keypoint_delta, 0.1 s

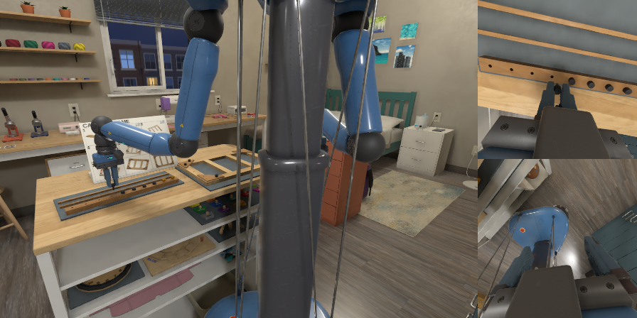R 302 357 998, 0 100 0, 99 0 11, 94. L -494 390 897, -1 100 0, 75 0 66, 14. Base. Camera 472, 0 31 95, 100 1 0

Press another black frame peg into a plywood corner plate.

R501500500499500501499500500 L544489526490500490511500509 B500500500
